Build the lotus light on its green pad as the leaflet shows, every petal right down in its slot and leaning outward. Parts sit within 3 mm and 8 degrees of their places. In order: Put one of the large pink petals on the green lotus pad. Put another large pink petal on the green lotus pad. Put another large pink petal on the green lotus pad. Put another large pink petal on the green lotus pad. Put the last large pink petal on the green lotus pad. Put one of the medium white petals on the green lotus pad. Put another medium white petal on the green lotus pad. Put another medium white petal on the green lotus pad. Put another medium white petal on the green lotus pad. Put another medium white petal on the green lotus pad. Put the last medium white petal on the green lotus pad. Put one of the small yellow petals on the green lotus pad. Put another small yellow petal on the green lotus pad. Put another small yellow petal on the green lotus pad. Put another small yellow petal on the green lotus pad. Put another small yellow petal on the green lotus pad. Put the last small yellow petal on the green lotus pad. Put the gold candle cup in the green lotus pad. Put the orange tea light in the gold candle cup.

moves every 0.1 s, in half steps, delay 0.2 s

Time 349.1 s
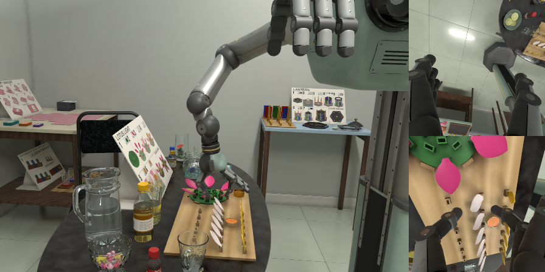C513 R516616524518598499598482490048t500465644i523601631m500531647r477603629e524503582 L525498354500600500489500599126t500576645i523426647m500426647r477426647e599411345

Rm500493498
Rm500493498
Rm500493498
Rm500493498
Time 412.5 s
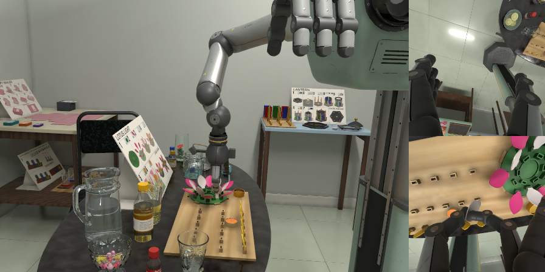C513 R515608527502600506510494599000t500481645i523601630m500494634r477603629e518492580 L525498354500600500489500599126t500576645i523426647m500426647r477426647e599411345

R504522575504442501500
R502526549502460502500
R502524528502478500500
R502516512502490500500
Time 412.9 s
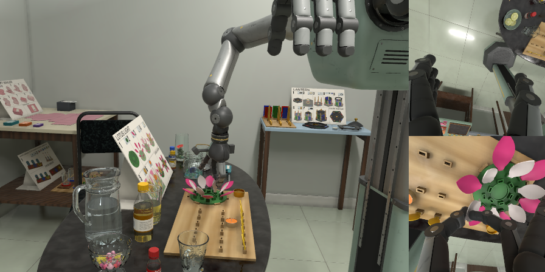C513 R516611545498600508463492592000t500481645i523601630m500494634r477603629e530488593 L525498355500600500489500599126t500576645i523426647m500426647r477426647e599411345

R502510502
hold
hold
hold
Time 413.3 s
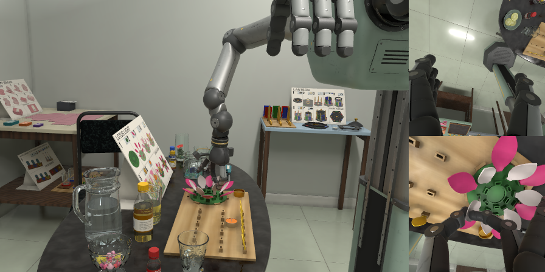C513 R516615548497600509456491589000t500481645i523601630m500494635r477603629e531489593 L525498354500600500489500599126t500576645i523426647m500426647r477426647e599411345

hold
hold
R500498498
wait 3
R504504499498502502500
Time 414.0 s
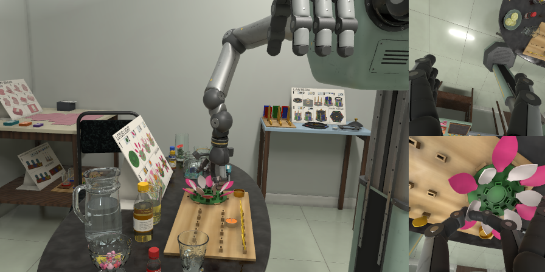C513 R516615547497600509456491590000t500481645i523601630m500495635r477603629e531489593 L525498354500600500489500599126t500576645i523426647m500426647r477426647e599411345

R504510501499504504500e498502498
R502512502
R500508500
R502510500
R502512500
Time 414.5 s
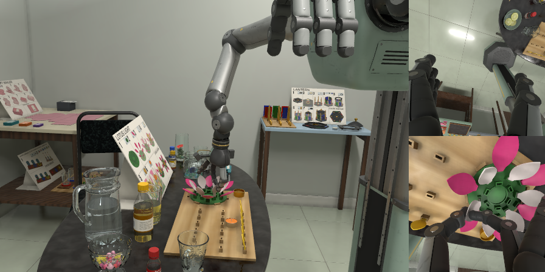C513 R516617547495600508458491590000t500481645i523601630m500495635r477603629e531489593 L525498354500600500489500599126t500576645i523426647m500426647r477426647e599411345

R502510500
R502510500
hold
hold
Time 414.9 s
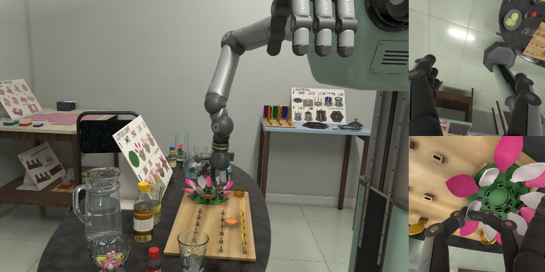C513 R516619547495600508458491590000t500481645i523601630m500495635r477603629e530491592 L525498354500600500489500599126t500576645i523426647m500426647r477426647e599411345

hold
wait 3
Rt500495500m500503503
Rt500494500m500506504
Rt500495499
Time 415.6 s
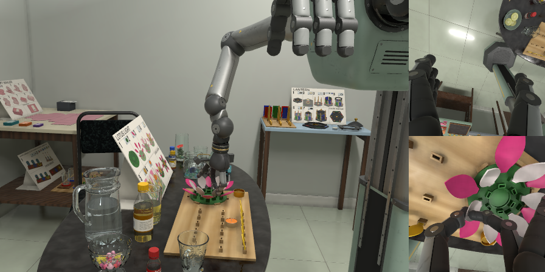C513 R516620547495600508458491590000t500481645i523601630m500495635r477603629e530491592 L525498354500600500489500599126t500576645i523426647m500426647r477426647e599411345

Rt500494499m500506503
Rt500493500m500506503
Rt500492500m500506503
Rt500491500m500506503
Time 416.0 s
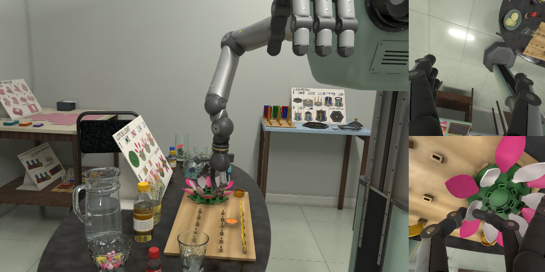C513 R516620547495600508458491590008t500475645i523601630m500501639r477603629e530491592 L525498354500600500489500599126t500576645i523426647m500426647r477426647e599411345

Rt500492500m500506503
Rm500506502
Rm500504502
Rm500503502
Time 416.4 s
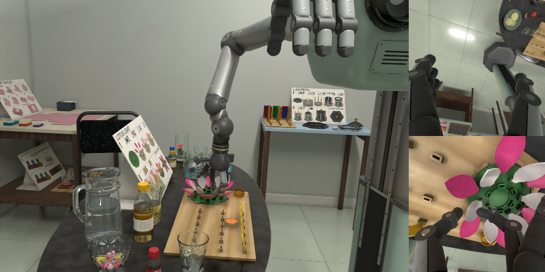C513 R516620547495600508458491590024t500466645i523601630m500508642r477603629e530491592 L525498354500600500489500599126t500576645i523426647m500426647r477426647e599411345

hold
Rm500502501
R502498502m500502501
R502496502m500502501
R503490497
R505484493m500501501
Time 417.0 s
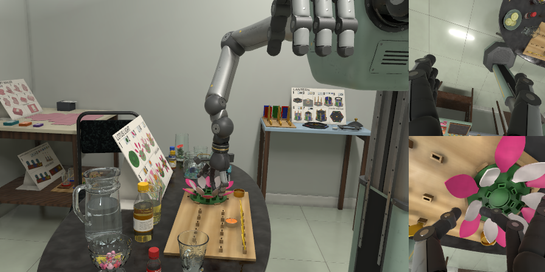C513 R516620547495600508458491590031t500464645i523601630m500512645r477603629e530491592 L525498354500600500489500599126t500576645i523426647m500426647r477426647e599411345

R506472491m500501501
R508462488m500501501
R508456488498506500500
R510454490498516498500
